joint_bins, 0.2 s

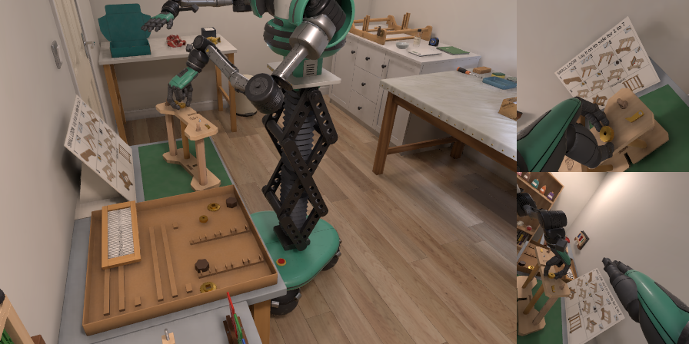R joints 16 80 -14 106 135 -50 -62, 451 -266 408, 24 41 -88, 42 77 48, 29, tips 56 104 74, 27 143 97, 5 153 102, -18 145 98, -39 121 88. L joints 45 18 -65 107 13 -102 76, 436 -8 248, -2 -1 -100, -98 -22 2, 26, tips 15 -26 124, 24 -69 125, 6 -66 124, -10 -41 58, -22 -41 52. Torso joints 434. Base. Camera 565 1252 750, -27 -80 -54, -95 32 0

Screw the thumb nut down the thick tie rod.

129 128 128 128 127 128 129 78 128 128 128 128 128 128 128 128 128 128 128 128 128 128 128 128 131 127 130 129 132 123 54 128 125 128 128 131 128 128 130 129 128 129 135 128 130 134 128 128 128 128
